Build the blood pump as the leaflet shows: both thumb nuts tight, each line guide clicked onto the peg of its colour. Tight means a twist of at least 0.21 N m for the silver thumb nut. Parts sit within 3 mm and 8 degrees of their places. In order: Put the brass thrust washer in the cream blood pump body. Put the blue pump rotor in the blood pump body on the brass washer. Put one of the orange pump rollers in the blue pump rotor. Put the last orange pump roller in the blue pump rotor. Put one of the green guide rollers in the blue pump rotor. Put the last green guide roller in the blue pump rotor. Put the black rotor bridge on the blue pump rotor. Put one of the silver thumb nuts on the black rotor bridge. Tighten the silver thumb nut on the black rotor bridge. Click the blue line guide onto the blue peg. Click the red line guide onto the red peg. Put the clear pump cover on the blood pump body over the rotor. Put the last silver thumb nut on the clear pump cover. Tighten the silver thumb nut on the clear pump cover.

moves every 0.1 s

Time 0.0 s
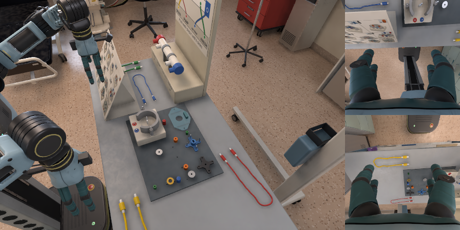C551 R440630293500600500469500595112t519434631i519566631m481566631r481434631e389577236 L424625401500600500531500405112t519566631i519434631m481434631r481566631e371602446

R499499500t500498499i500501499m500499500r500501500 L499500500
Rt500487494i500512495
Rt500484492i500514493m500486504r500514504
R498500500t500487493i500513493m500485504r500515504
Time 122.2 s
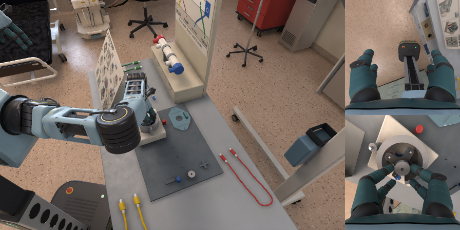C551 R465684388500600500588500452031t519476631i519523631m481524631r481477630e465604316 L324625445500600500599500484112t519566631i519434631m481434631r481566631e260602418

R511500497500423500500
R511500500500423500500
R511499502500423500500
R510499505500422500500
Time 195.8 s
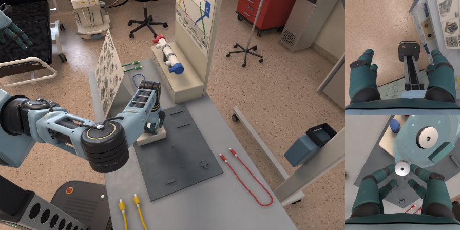C551 R478682374500600500547500588025t519480631i519521632m481520631r481480631e459603304 L324625445500600500599500484112t519566631i519434631m481434631r481566631e260602418

R499500500m500496500r500504500
Rm500496500r500504500
Rt500502500i500497499m500499500r500501500
Rt500507498i500490497m500493498r500507498
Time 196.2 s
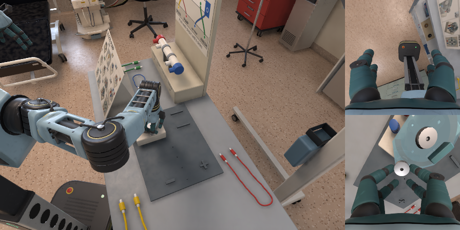C551 R478682375500600500547500588026t519478631i519520631m481516631r481484631e459603304 L324625445500600500599500484112t519566631i519434631m481434631r481566631e260602418

Rt500512496i500483494m500487494r500513494
Rt500514495i500479492m500483493r500517493
R498499499500502500500m500488494r500512494
R497499497500514500500t500513496i500479492m500492497r500508497
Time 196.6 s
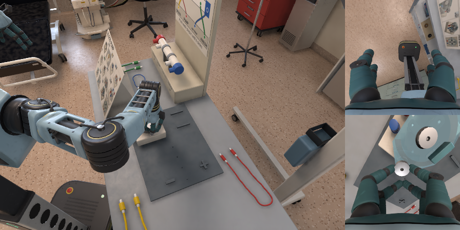C551 R478683374500600500548500588022t519480630i519518631m481506627r481494627e459603304 L324625445500600500599500484112t519566631i519434631m481434631r481566631e260602418

R496499495500529500500
R494499493500547500500
R491499493500561500500e496495495
R489499493500569500500e496496495
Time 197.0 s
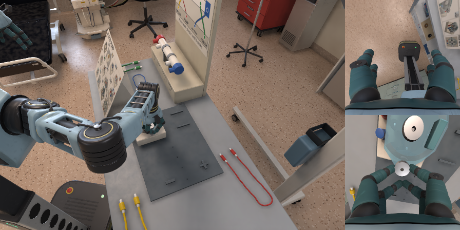C551 R476683373500600500585500553022t518480630i519519631m481506627r481494627e458602303 L324625445500600500599500484112t519566631i519434631m481434631r481566631e260602418

R487499495500573500500e497497498
R486499498499574500500e498495498
R486499500499575500500e499495500
R487499503500575500500e501497503
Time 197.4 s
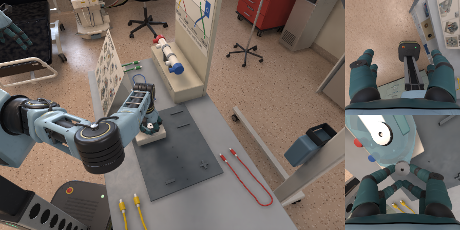C551 R472683372500600500597500474022t518481630i519519631m481506627r481494627e457600302 L324625445500600500599500484112t519566631i519434631m481434631r481566631e260602418

R488499505500576500500
R489499507500576500500
R491499509500575500500
R493499510500575500500
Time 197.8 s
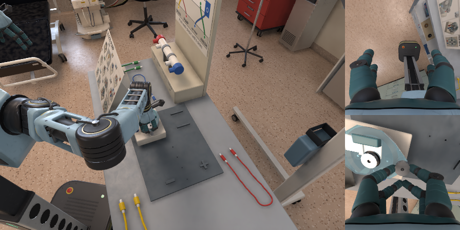C551 R469683374500600500546500411022t518481630i519519631m481506627r481494627e458599304 L324625445500600500599500484112t519566631i519434631m481434631r481566631e260602418

R495499511500575500500e506504509
R497499512500575500500
R500499512500575500500
R502499511500575500500
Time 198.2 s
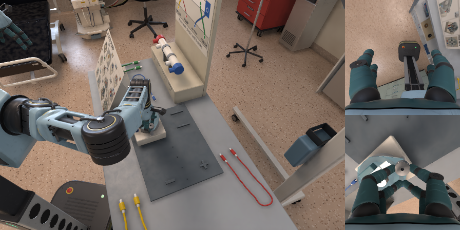C551 R469683378500600499466499406022t519481630i519519631m481506627r481494627e460600307 L324625445500600500599500484112t519566631i519434631m481434631r481566631e260602418

R505499510500575500500
R507499508500575500500e505504508
R509499507500576500500e504503505
R510499504500576499500e503503505
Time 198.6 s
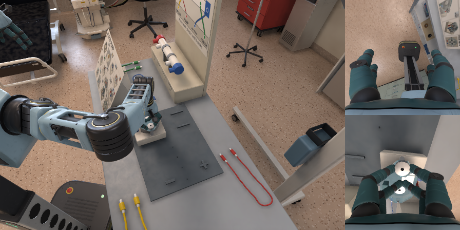C551 R472683381499600500408499462022t519481631i519519631m481506627r481494627e462601310 L324625445500600500599500484112t519566631i519434631m481434631r481566631e260602418

R511499502500576499500e502501504
R511499499499575500500e501499502
R510499497500575500500e500498502
R510499495500575500500e499496500
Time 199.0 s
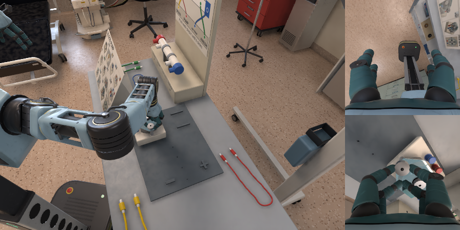C551 R475683381499600500410499543022t519480631i519519631m481506627r481494627e462601311 L324625445500600500599500484112t519566631i519434631m481434631r481566631e260602418

R508499492499575499500i500478490e498495499
R507499490499575500500
R505499490499572500500
R502499492500553500500
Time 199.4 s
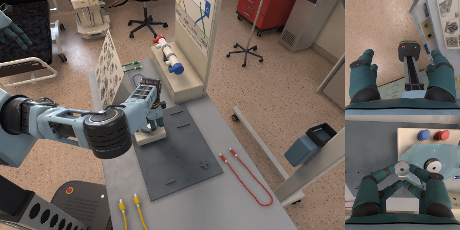C551 R478683378499600500468500595022t518480631i519518631m481506627r481494627e461598310 L324625445500600500599500484112t519566631i519434631m481434631r481566631e260602418

hold
hold
hold
R499499499
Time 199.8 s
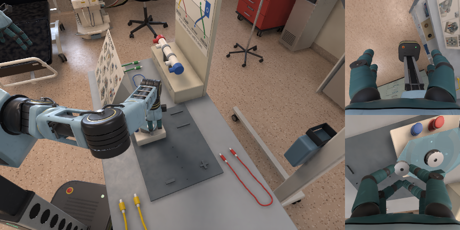C551 R478683377499600500485500599022t518480631i519518631m481506627r481494627e460597309 L324625445500600500599500484112t519566631i519434631m481434631r481566631e260602418

hold
Rt500510497i500484494m500495497r500505497
R499499500500495500500t500503499i500494498m500498499r500502499
R499499501500486500500t500499500i500501500m500501500r500499500
R497499504500467500500t500497500i500503500m500503500r500497500
R495499507500447500500t500496500i500504500m500504500r500496500
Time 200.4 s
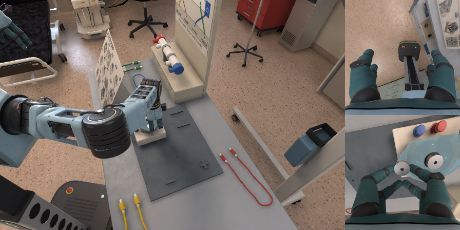C551 R478683378499600500472500596026t519478631i519520631m481508628r481492628e461598310 L324625445500600500599500484112t519566631i519434631m481434631r481566631e260602418

R493499508501433500500e505510503
R491499508501426500500e504509501
R489499506501424500500t500501500m500509502r500491502e503508500
R488499504501423499500m500510503r500490503e502506501
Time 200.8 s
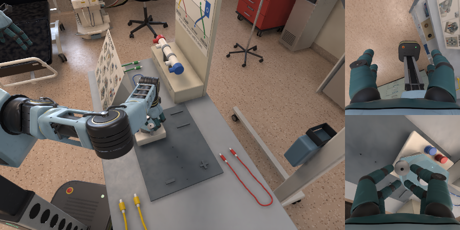C551 R476683381499600500413499550032t519475631i519523631m481512628r481488628e462600310 L324625445500600500599500484112t519566631i519434631m481434631r481566631e260602418

R487499502501423499500m500510503r500490503e501505500
R486499499501423500500m500507502r500493502
R487499496500423500500m500505501r500495501
R488499493500423500500
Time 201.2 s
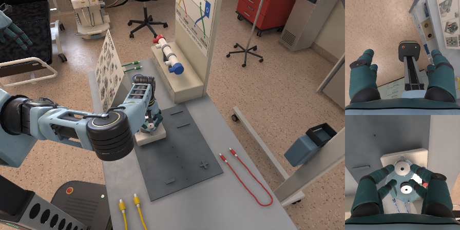C551 R472683381499600500406499467031t519477631i519523631m481522631r481478631e462601310 L324625445500600500599500484112t519566631i519434631m481434631r481566631e260602418

R489499491500423500500
R491499490501423500500e496499492
R493499488501423500500e495500490
R496499488501423500500
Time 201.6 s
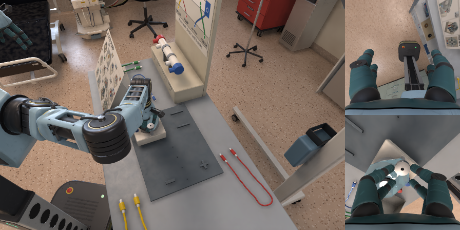C551 R469682378500600500462500407030t519477631i519523631m481523631r481477631e460600307 L324625445500600500599500484112t519566631i519434631m481434631r481566631e260602418

R499500487500423500500
R501499487500423500500
R503499488500423500500
R505499489501423500500e495501491
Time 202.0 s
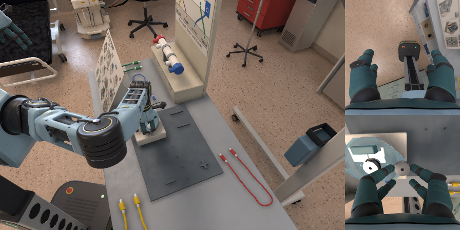C551 R469683374500600499545500411030t519477631i519523631m481523631r481477631e458599304 L324625445500600500599500484112t519566631i519434631m481434631r481566631e260602418

R507499490501423500500e496504491
R509500492501423500500
R511499494500423500500
R512499497500422500500
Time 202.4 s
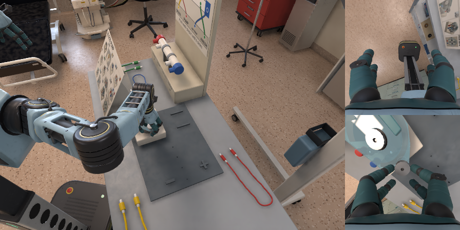C551 R472683372500600500597500475030t519477631i519523631m481523631r481477631e457600302 L324625445500600500599500484112t519566631i519434631m481434631r481566631e260602418

R512499500500422500500
R511499503501422500500e505509504
R510499505501423500500
R508499507501427500500
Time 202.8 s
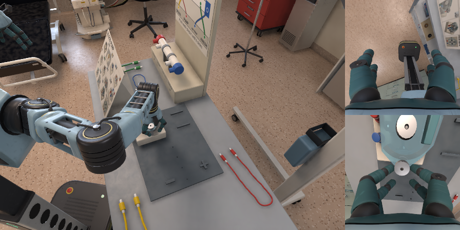C551 R476682373499600500582501557031t519477631i519523631m481523631r481477631e458602303 L324625445500600500599500484112t519566631i519434631m481434631r481566631e260602418

R505500505500447500500
R502500503500469500500
hold
hold
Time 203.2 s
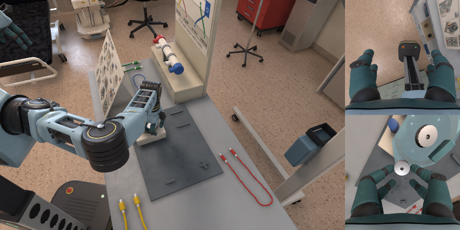C551 R478683374499600500548501588031t519477631i519523631m481523631r481477631e460603304 L324625445500600500599500484112t519566631i519434631m481434631r481566631e260602418

hold
hold
Rt500505500i500495500m500496500r500504500
hold
Ri500495500m500496500r500504500
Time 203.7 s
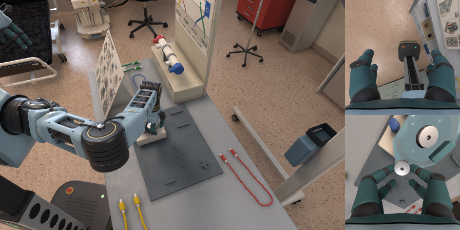C551 R478683374499600500547501588026t519479631i519521631m481521631r481479631e460603304 L324625445500600500599500484112t519566631i519434631m481434631r481566631e260602418

Rt500499500i500499500m500496500r500504500
Rm500496501r500504501
Rm500496500r500504500
Rt500503499i500495498m500498499r500502499
Rt500509498i500488496m500491496r500509496
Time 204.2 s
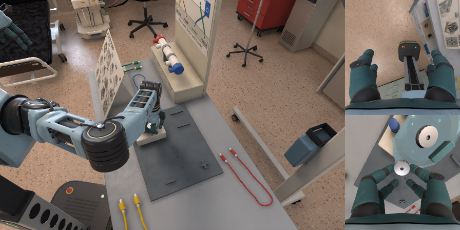C551 R478683374499600500547501588026t519478631i519520631m481516631r481484631e460603304 L324625445500600500599500484112t519566631i519434631m481434631r481566631e260602418

Rt500513496i500481493m500485493r500515493
Rt500514495i500479492m500485493r500515493
R498499499500502499500t500514495m500489495r500511495
R497498497500514499500i500479492
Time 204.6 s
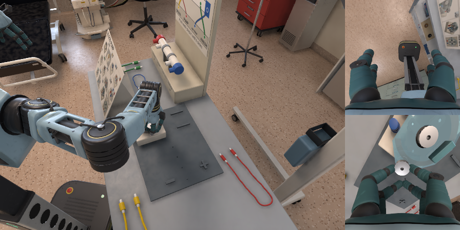C551 R478683374499600500548501588022t519480631i519519631m481506626r481494626e460603304 L324625445500600500599500484112t519566631i519434631m481434631r481566631e260602418

R496498495500529500500m500493497r500507497
R494499494500547500500e497497496
R491499493500561500500e496497495
R489499494500569500500e496496495
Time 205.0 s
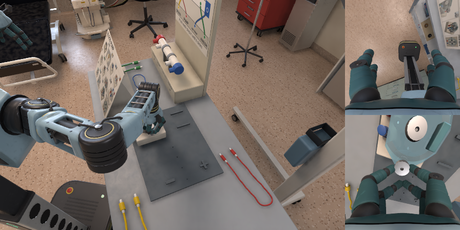C551 R476683373500600500580500560022t518480631i519518631m481506627r481494627e458602303 L324625445500600500599500484112t519566631i519434631m481434631r481566631e260602418

R488499495500573500500e496495497
R487499498500575500500e498496500
R487499500500575500500
R487499503500576500500
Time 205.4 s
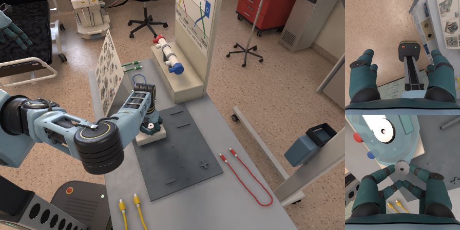C551 R473683372500600500599500484022t518480631i519519631m481506627r481494627e457600302 L324625445500600500599500484112t519566631i519434631m481434631r481566631e260602418

R489499505500575500500
R490499508500575500500
R492499509500575500500e505502508
R494499511500576500500e506504508
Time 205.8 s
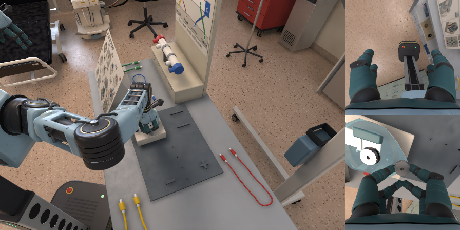C551 R470683374500600500555500416022t518480631i519519631m481506627r481494627e458599304 L324625445500600500599500484112t519566631i519434631m481434631r481566631e260602418

R497499511500576500500
R499499512500576500500
R502499511500575500500
R504499511500575500500
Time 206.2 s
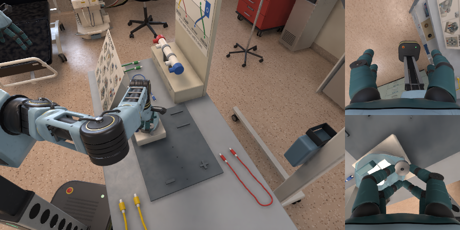C551 R469683378500600500475500403022t518481631i519519631m481506627r481494627e460600307 L324625445500600500599500484112t519566631i519434631m481434631r481566631e260602418

R507499509500575500500e506505509
R508499508500575500500
R510499506499575500500
R511499503499575500500
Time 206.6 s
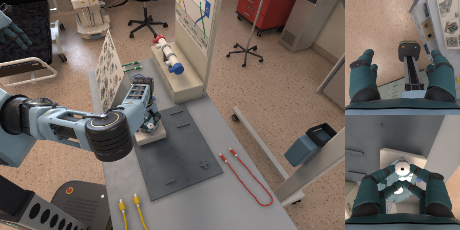C551 R471683381499600500412499453022t518481630i519519631m481506627r481494627e462601310 L324625445500600500599500484112t519566631i519434631m481434631r481566631e260602418

R512499501499575500500
R511499498499575499500e501500502
R511499496499575499500
R510499493500575499500
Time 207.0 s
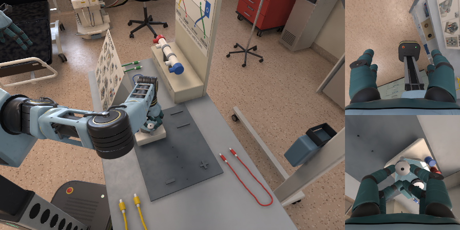C551 R475683381499600500406499534022t518481630i519519631m481506627r481494627e462601311 L324625445500600500599500484112t519566631i519434631m481434631r481566631e260602418

R509499491500575499500
R507499489500576500500
R505499489499572500500e496493496
R502499491499552500500e497496496
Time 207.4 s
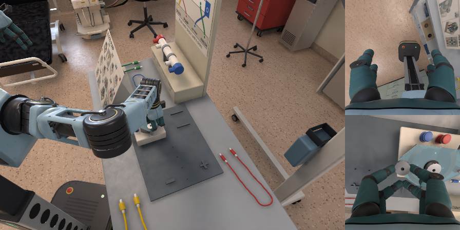C551 R478683378499600500461500592022t518481630i519519631m481506627r481494627e461598310 L324625445500600500599500484112t519566631i519434631m481434631r481566631e260602418

R500499494499530500500
hold
R499499498500504500500
R499499499
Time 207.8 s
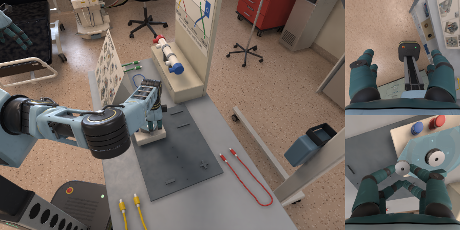C551 R478683377499600500486500599022t518481630i519519631m481506627r481494627e460598309 L324625445500600500599500484112t519566631i519434631m481434631r481566631e260602418

hold
R499499499500499500500t500509497i499483494m500495498r500505498
R499499500500494500500t500503499i500494498m500498499r500502499
R498499501500486500500t500499500i500501500m500501500r500499500
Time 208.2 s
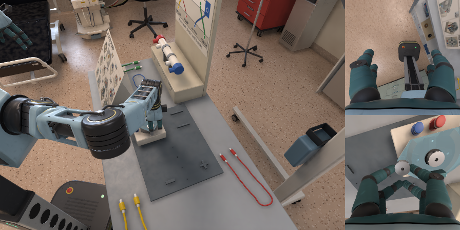C551 R478683377499600500483500599024t518480631i519520631m481506627r481494627e460598309 L324625445500600500599500484112t519566631i519434631m481434631r481566631e260602418

R497499504500467500500t500497500i500503500m500503500r500497500
R495499507500447500500t500496500i500504500m500504500r500496500
R493499509501433500500
R491499508501426500500e504508502
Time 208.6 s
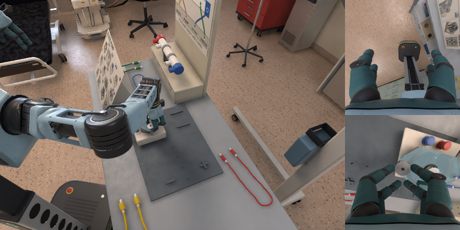C551 R477683380499600500433500575031t518476631i519524632m481510627r481490627e461599310 L324625445500600500599500484112t519566631i519434631m481434631r481566631e260602418

R489499507501424500500t500501500m500506501r500494501e503507500
R487499504501423500500m500509503r500491503e502506499
R487499502501423499500t500501500m500510503r500490503e501505499
R486499499501423500500m500508503r500492503
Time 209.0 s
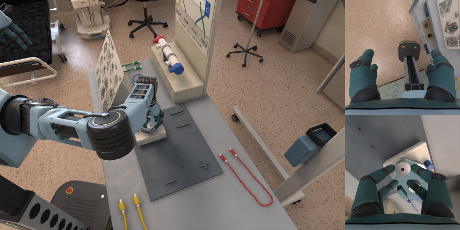C551 R474683381500600500400500499031t518477631i519524632m481519630r481481630e462601310 L324625445500600500599500484112t519566631i519434631m481434631r481566631e260602418

R487499497501423500500i500499500m500506502r500494502
R488499494500423500500t500499500
R489499492500423500500
R491499490501423500500e496499492
